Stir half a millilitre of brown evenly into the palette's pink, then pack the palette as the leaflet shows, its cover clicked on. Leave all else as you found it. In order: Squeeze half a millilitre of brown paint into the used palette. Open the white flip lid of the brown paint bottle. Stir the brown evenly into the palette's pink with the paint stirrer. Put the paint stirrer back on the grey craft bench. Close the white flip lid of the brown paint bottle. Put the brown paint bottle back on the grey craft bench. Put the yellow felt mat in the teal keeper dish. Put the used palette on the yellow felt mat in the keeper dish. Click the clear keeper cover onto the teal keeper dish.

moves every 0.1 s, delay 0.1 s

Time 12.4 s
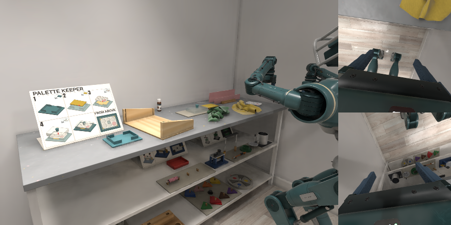C516 R740580609500600500414500450110e805558590 L661568596499600500586501551110e617546544

hold
R500498500 L500498500
R500493500e500493500 L500493500e500493500
R500486500e500486500 L500486500e500486500
R500481500e500481500 L500481500e500481500
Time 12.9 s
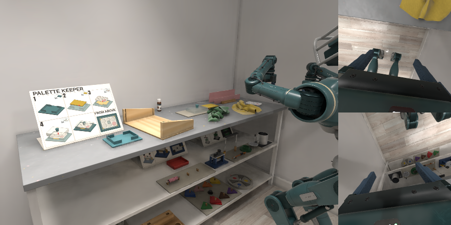C516 R740578609500600500414500450110e805557590 L661566596499600500586501551110e617544544

R500476500e499480501 L500476500e501478500
R500475500e498479501 L500476500e501477500
R500480500e499481501 L500480500e500480500
R500482500e500481500 L500482500e500482500
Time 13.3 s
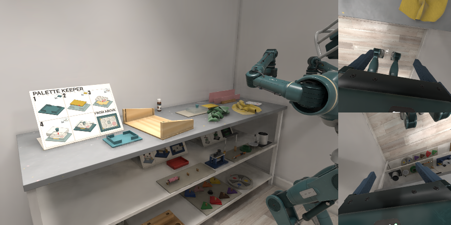C516 R740568609500600500414500450110e805549591 L661556596499600500586501551110e618535544

R500482500e500481500 L500482500e500482500
R500482500e500483500 L500482500e500483500
R500483500e500483500 L500482500e500482500
R500483500e500483500 L500483500e500483500
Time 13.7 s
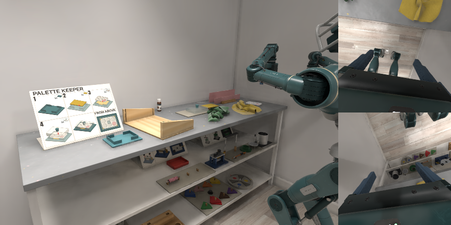C516 R740560609500600500414500450110e805541591 L661548596499600500586501551110e618527544

R500485500e500484500 L500485500e500484500
R500486500e500485500 L500485500e500485500
R500485500e500485500 L500485500e499484500
R500481500e500482500 L500482500e499482500
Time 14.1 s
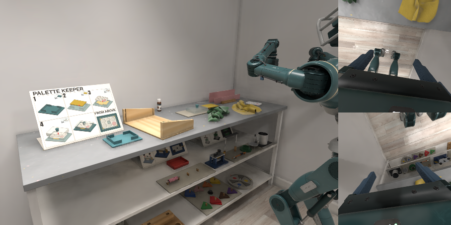C516 R740553609500600500414500450110e805534591 L661542596499600500586501551110e618520544

R500479500e500478500 L500479500e500479500
R500480500e500480500 L500480500e500480500
R500484500e501482499 L500484500e500483500
R500489500e502485498 L500490500e499488500
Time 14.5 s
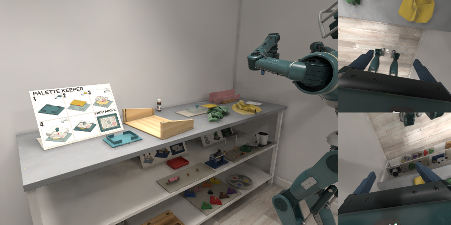C516 R740545609500600500414500450110e805525591 L661533596499600500586501551110e618512544

Re502491498 L500495500e499493500
hold
hold
hold
